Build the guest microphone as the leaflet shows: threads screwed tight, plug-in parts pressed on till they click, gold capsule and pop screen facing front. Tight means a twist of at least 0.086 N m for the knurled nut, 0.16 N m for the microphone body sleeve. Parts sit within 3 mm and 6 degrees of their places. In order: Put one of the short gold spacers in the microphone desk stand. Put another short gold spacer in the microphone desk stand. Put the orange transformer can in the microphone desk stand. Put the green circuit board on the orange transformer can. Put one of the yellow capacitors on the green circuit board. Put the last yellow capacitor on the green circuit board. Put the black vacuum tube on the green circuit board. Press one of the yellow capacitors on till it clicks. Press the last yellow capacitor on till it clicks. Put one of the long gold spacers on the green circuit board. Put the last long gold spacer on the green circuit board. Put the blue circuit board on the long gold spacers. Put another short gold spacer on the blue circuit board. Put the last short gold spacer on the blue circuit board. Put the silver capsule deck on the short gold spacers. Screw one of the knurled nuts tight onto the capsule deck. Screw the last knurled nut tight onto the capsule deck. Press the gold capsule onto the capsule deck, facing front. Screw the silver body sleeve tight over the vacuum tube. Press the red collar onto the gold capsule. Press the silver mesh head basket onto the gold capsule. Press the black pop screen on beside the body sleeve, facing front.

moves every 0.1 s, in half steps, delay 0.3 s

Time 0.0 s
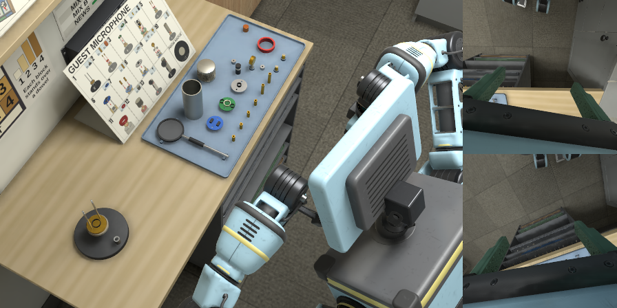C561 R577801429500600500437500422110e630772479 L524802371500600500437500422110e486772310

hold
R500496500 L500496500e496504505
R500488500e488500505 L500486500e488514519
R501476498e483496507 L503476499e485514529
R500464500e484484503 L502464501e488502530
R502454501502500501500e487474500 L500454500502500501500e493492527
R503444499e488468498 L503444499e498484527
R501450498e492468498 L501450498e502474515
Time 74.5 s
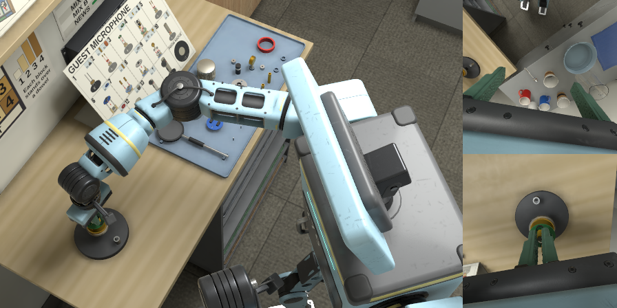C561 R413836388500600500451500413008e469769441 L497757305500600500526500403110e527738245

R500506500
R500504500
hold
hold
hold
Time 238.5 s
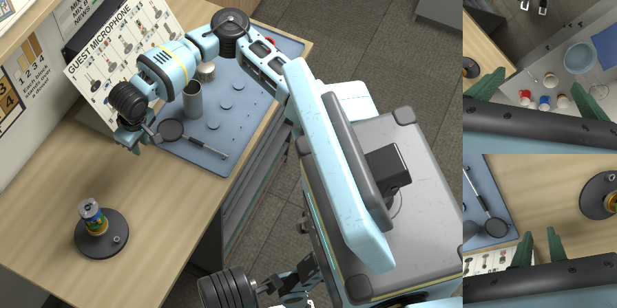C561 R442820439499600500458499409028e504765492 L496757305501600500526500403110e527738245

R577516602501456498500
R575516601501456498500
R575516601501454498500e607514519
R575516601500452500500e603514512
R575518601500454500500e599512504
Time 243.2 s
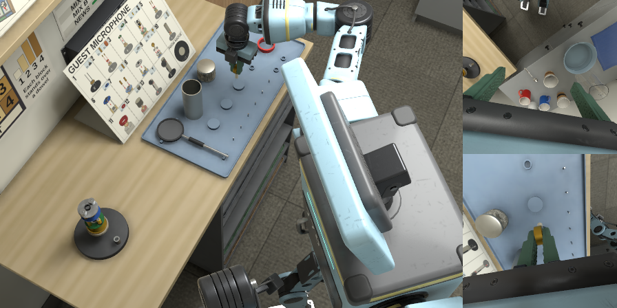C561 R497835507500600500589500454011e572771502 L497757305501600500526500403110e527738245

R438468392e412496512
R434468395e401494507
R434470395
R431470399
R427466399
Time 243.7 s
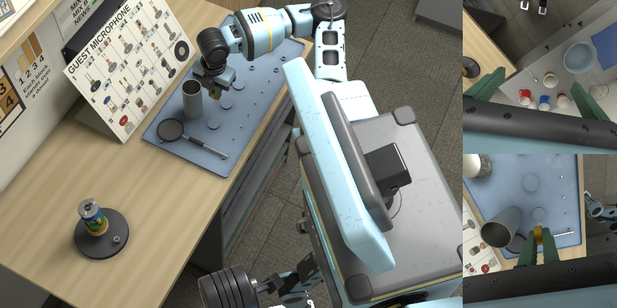C561 R481827477500600501589500454011e551770506 L497757305500600500526500403110e527738245

R426470401
R424470403500502500500
R421470404e383476451
R421470406
R418468409
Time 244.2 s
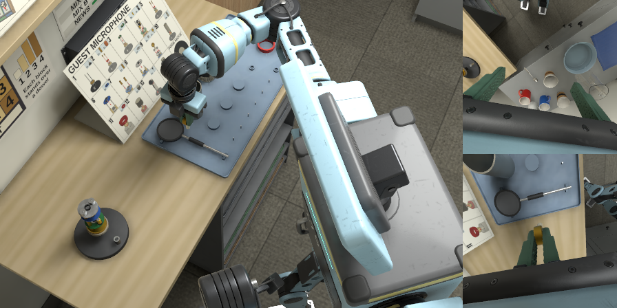C561 R463818449501600500588499453011e518766499 L497757305500600500526500403110e526738245

R417474411
R413470410
R414472412499502502500
R414474412e428478404
R413476412e432478395
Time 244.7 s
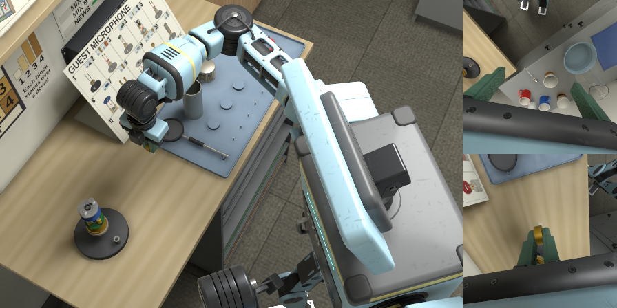C561 R441810424501600500588499453011e490760479 L497757305500600500526500403110e526738245

R412480414e441484389
R420494422e451494390
R427500431
R450512453
R470524474
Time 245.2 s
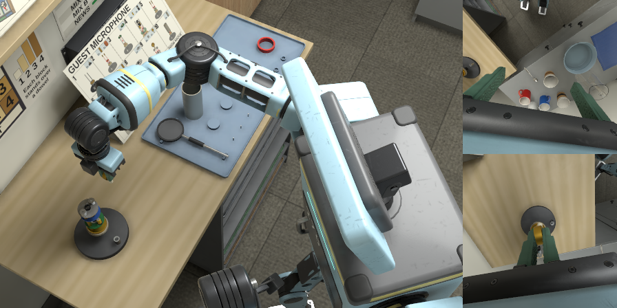C561 R418805399502600500588499452011e472756450 L496757305501600500526500403110e527738245

R486518491
hold
hold
hold
R496512501500502500500
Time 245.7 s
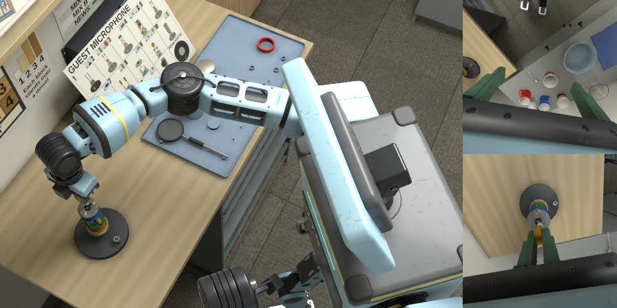C561 R409808390501600500588499452011e469758438 L496757305500600500526500403110e527738245

R494520500500504500500
R496522499
R498516499
R500514500
R500514500
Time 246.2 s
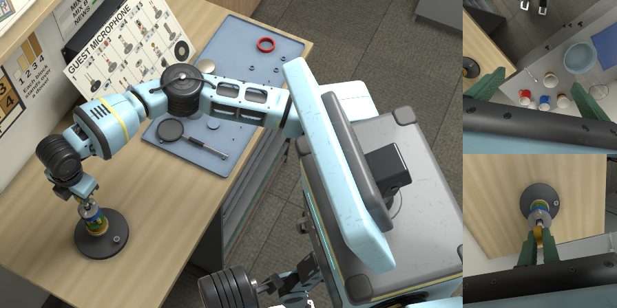C561 R408811390501600500587499450011e469760438 L496757305500600500526500403110e527738245

R500514500
R500516500
R499522502
R499528502
hold
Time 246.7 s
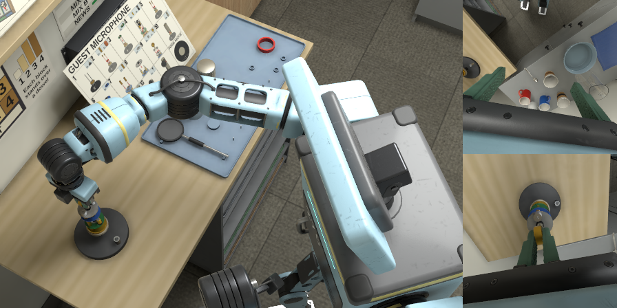C561 R408814390500600500587500450011e469761438 L497757305500600500526500403110e527738245

hold
R497518501
R497510501
R497504501
R497498501
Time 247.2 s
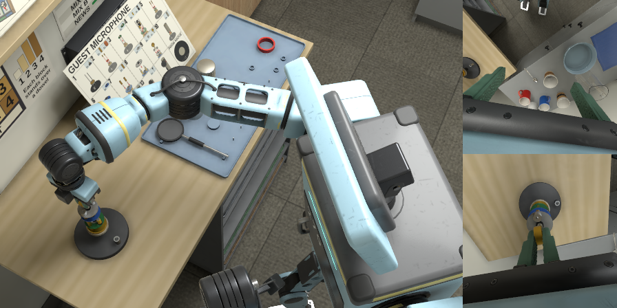C561 R408814390500600500587500450011e469761438 L497757304500600500526500403110e527738245

hold
hold
hold
hold
R500500500500500500500
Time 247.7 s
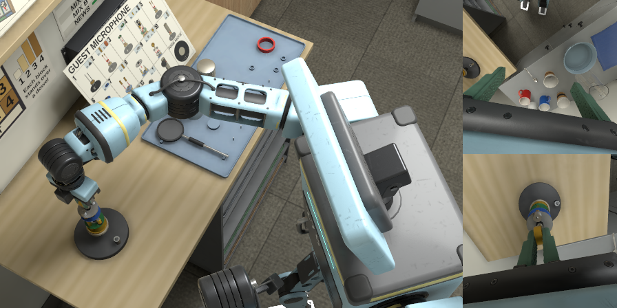C561 R408814390500600500587499450011e469761438 L497757305500600500526500403110e527738245

hold
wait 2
R500500500500500500510
R500500500500500500508
hold
hold
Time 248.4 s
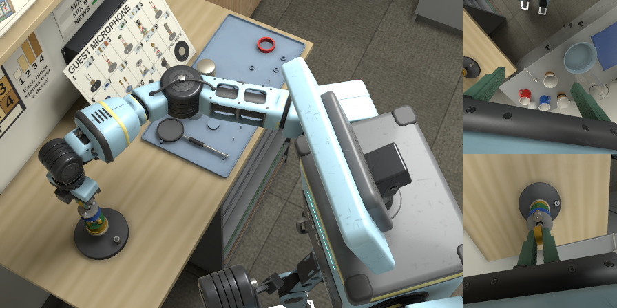C561 R408814390500600500587500450012e469761438 L497757305500600500526500403110e527738245

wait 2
R500466500
R502434507500496500500
R521446538500480500500
R544482575501464498500
R556504602501452498500
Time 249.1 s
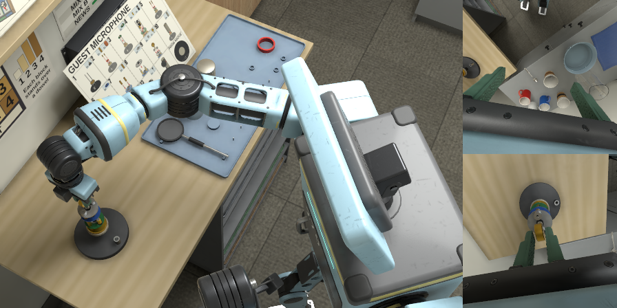C561 R408806390500600499587500451019e469758439 L496757305500600500526500403110e527738245

R562510610501446498500e551506617
R565514613501446498500e561508613
R564514608501446498540e568512603
R564514610501444498540e574514597
R564516610501444498540e579514588
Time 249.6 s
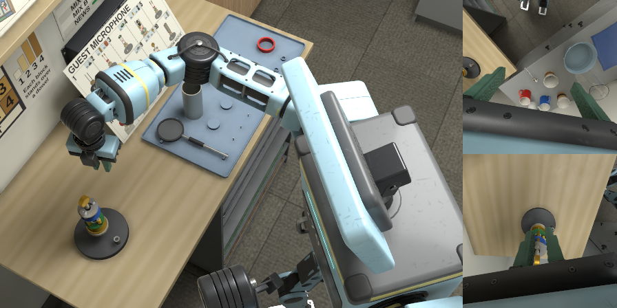C561 R422805416500600500600500492019e480759467 L496757305500600500526500403110e527738245

R564520610499446497540
R562514608498446499528
R564518608501446498500
R564520608501446498500
R562520608501446498500
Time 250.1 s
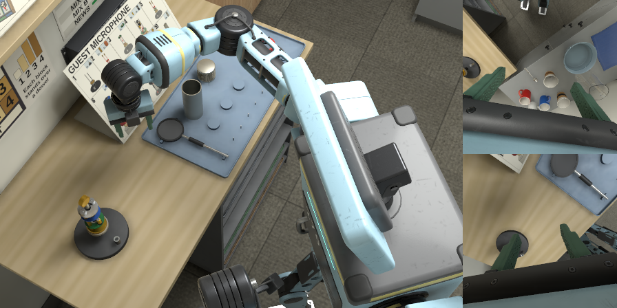C561 R439809446500600500591500542079e502763490 L497757305500600500526500403110e527738245

R562522608500446500500
R561526605500446500500
R560528603501448498500
R554532595501452498500e577510516
R546536580500460500500e566514510
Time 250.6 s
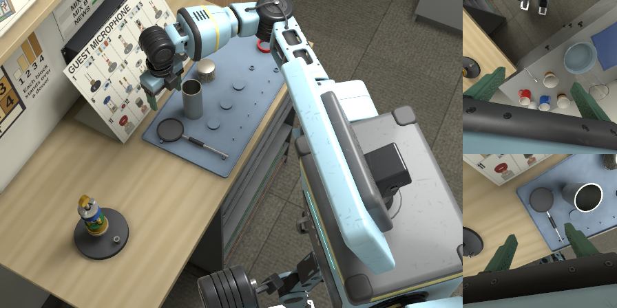C561 R455815475500600500558500581079e528766503 L497757305500600500526500403110e527738245

R533536554500472500500
R519530533500484500500
R508520515
R501508503500498500500
hold
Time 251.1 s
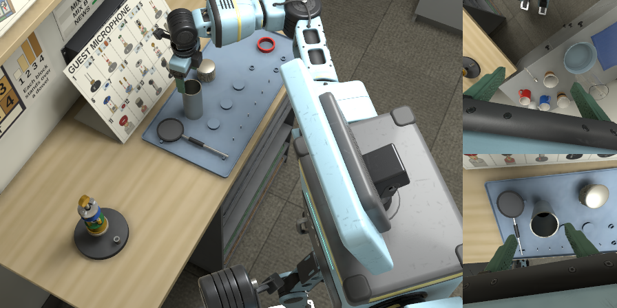C561 R466824494500600500530500595079e542769505 L497757305500600500526500403110e526738245

R500500500
R500502500
R503522497
R506546494
R506556495
R503554499
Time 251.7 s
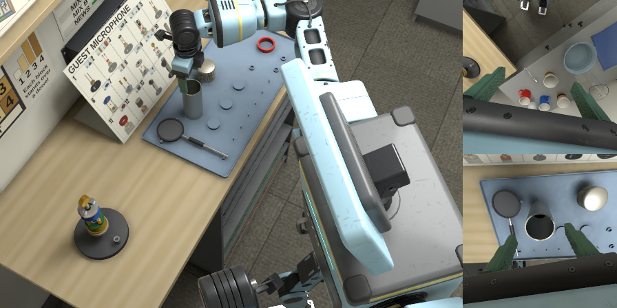C561 R466826494500600500529500596079e543768505 L497757305500600500526500403110e526738245

R499544502
R499532502
R500516500
R500504500502500501500
hold
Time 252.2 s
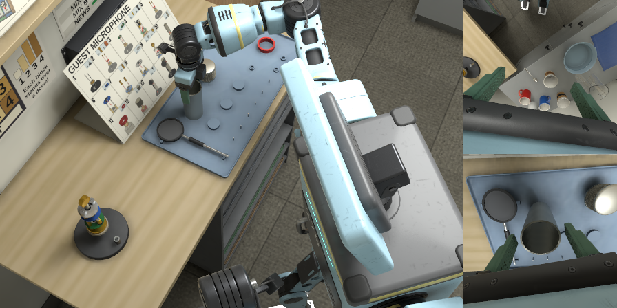C561 R467839494500600500529500596079e542768505 L497757305500600500526500403110e526738245

R500500500
hold
R500500500500500500460
R500500500500500500460
R500500500500500500460
R500500500500500500460
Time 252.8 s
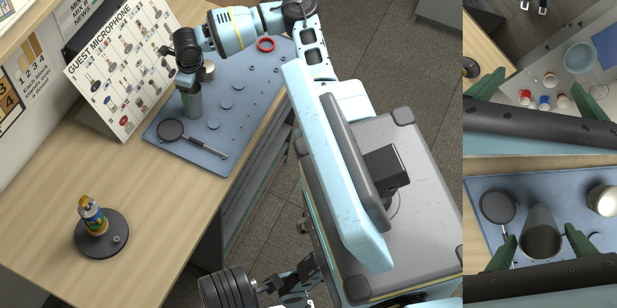C561 R467840494500600501529499596079e542768505 L497757305500600500526500403110e526738245

R500500500500500500490
R500500500500500500490
R501500498500500500490
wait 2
R500500500
hold
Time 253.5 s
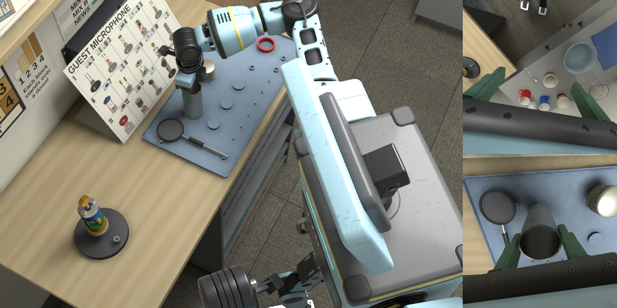C561 R467840493500600501529499596059e542768505 L497757305500600500526500403110e526738245

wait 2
R500488500
R499472496
R489444482500496500500
R476418463500494500500
R462412440500492500500
R454420420498488499500
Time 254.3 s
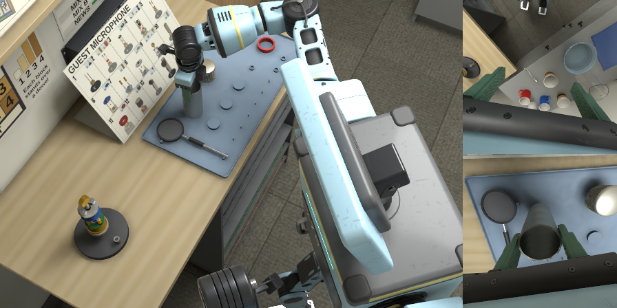C561 R466836493500600501529499596059e542768505 L496757305500600500526500403110e526738245

R447430410500486500500
R445438407500486500500
R444442405500486500500
R443446402500486500500e408478465
R441450402500486500500e411474457
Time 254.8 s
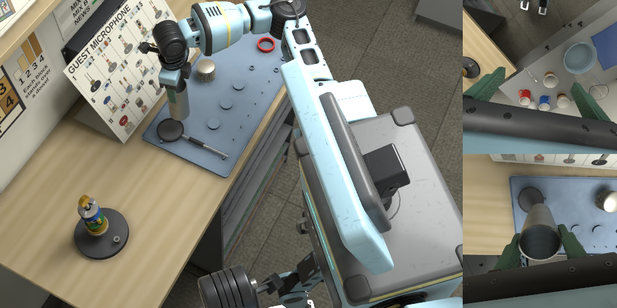C561 R455815473500600501519499598059e525766502 L496757305500600500526500403110e526738245

R439448401499486502500
R442458398500486500500
R441456400500484500500
R440454397500484500500
R440456397499486502500
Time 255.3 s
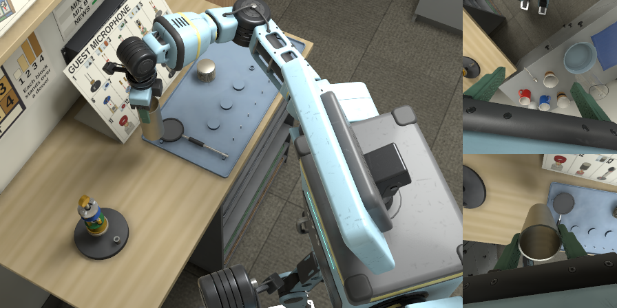C561 R440801447500600501506499600059e500760489 L496757305500600500526500403110e527738245

R440458397499486502500
R441458400500484500500e436466402
R440458397500484500500e445464395
R441460400499486502500e451468388
R445464407499486502500e462474387
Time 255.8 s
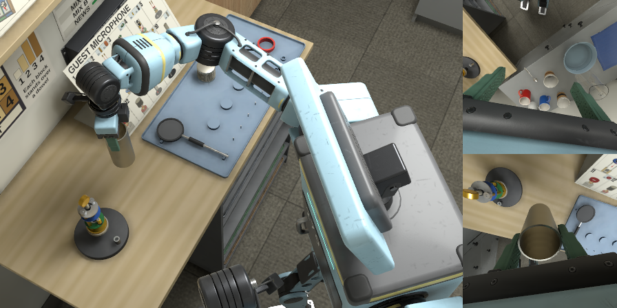C561 R424790419500600500491500600059e480753465 L497757305500600500526500403110e527738245

R452470420499488502500e473478393
R465482439499490502500e483484415
R475494459
R487498481501498503500
hold
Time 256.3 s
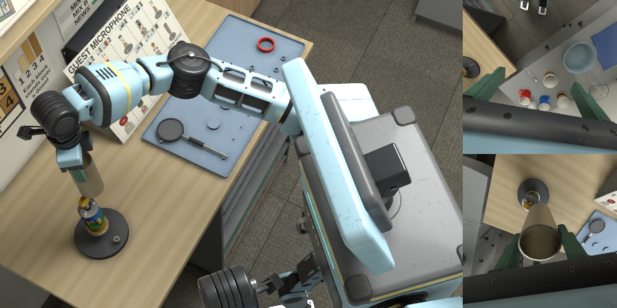C561 R411780393501600500479500598059e471746436 L497757304500600500526500403110e527738245

R499498504500500500500
hold
R500500500
hold
hold
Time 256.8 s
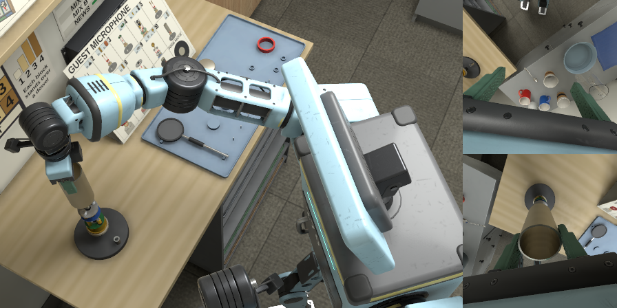C561 R408780390500600500477500597059e470746432 L497757305500600500526500403110e527738245

R499514502
R499530504
R499544504
R500548500
R502542501
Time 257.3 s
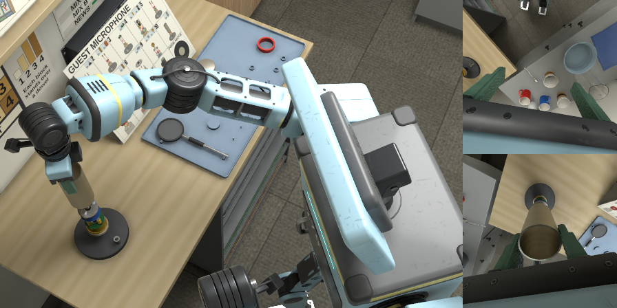C561 R408782390500600500477500597059e470748433 L497757305500600500526500403110e527738245

R502528501
R500512500
hold
R501500498
hold
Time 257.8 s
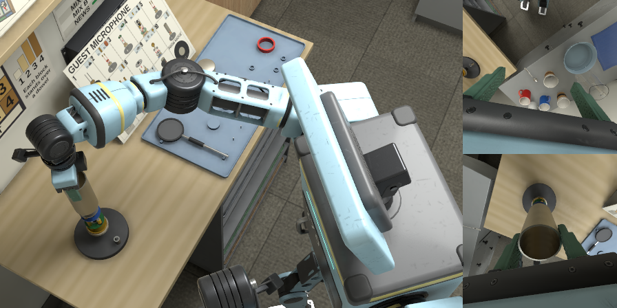C561 R408792390500600500477500597059e469753436 L496757305500600500526500403110e527738245

R500500500
R500504500
R500508500
R500510500
R500510500
